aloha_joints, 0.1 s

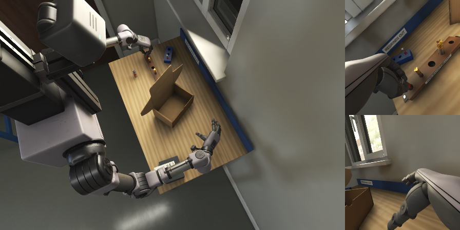R joints 6 9 89 74 -51 -23, 532 -129 919, 12 79 -60, 93 13 35, 96, tips 15 -12 123, 26 105 124, 5 106 125, -16 106 122, -40 102 103. L joints -8 47 87 61 -45 -24, 427 523 863, 0 0 -100, -97 26 0, 7, tips 15 -34 124, 21 -57 125, 5 -57 125, -12 -41 58, -27 -38 54. Torso joints 564. Base. Camera 257 -384 2026, 12 34 -93, 91 -41 -3
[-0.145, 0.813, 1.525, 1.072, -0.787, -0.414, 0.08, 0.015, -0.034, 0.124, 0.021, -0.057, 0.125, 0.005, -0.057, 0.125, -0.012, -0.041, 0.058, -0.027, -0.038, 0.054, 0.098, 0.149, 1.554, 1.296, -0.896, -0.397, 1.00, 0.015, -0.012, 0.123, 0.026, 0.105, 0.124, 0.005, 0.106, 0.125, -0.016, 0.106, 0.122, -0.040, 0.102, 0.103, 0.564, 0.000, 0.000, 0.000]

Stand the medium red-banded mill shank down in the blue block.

[-0.160, 0.837, 1.554, 1.075, -0.786, -0.384, 0.00, 0.017, -0.052, 0.118, 0.020, -0.048, 0.122, 0.005, -0.049, 0.122, -0.012, -0.042, 0.057, -0.027, -0.039, 0.052, 0.098, 0.149, 1.554, 1.295, -0.896, -0.396, 1.00, 0.015, -0.012, 0.123, 0.026, 0.105, 0.124, 0.005, 0.106, 0.125, -0.016, 0.106, 0.122, -0.040, 0.102, 0.103, 0.564, 0.000, 0.000, 0.000]
